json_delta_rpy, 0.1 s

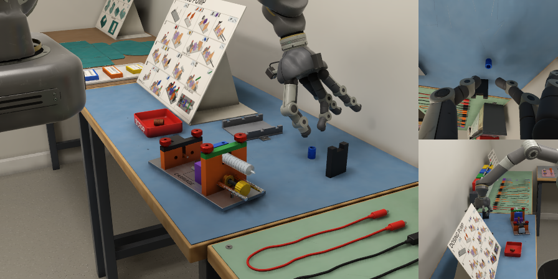R 709 72 84, 6 -37 -93, 99 14 0, 29, tips 0 -28 176, 30 122 159, 0 25 177, -30 122 159. Camera -17 -755 494, 45 81 -38, 87 -49 -2

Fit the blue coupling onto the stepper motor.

{"arm": {"position": {"x": 0.2, "y": 0.0, "z": -4.1}}}
